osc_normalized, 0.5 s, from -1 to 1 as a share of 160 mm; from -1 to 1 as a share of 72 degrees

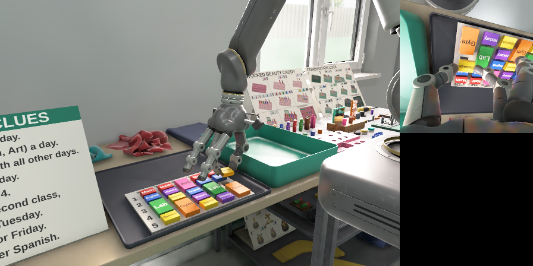R 466 102 71, 1 13 -99, -8 99 12, 34, tips 0 -30 176, 30 110 168, 0 27 178, -30 111 168. Base. Camera -83 562 387, 79 -54 -29, -57 -82 -3

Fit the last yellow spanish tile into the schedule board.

[0.006, -0.013, -0.120, -0.006, -0.001, -0.026, 0.74, 0.000, 0.000, 0.000, 0.000, 0.000, 0.000, 0.000, 0.000, 0.000, 0.000, 0.000, 0.000, 0.000, 0.000, 0.000]
